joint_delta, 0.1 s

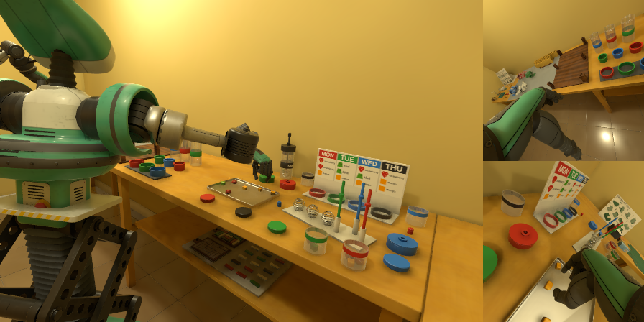R joints 56 70 -48 88 -135 112 -61, 452 -543 67, -1 -1 -100, -38 -92 1, 21, tips 15 22 124, 15 72 125, 6 43 74, -10 40 66, -22 39 60. L joints -10 83 63 123 90 -98 26, 379 382 340, 0 0 -100, -100 0 0, 96, tips 15 12 123, 21 -106 124, 4 -106 125, -13 -107 122, -28 -104 102. Torso joints 232. Base. Camera -580 -591 408, 96 13 -25, 15 -99 5

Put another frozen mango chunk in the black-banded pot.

R491483491482487480508501t500500500i500500500m500500500r500500500l501501499 B500500500
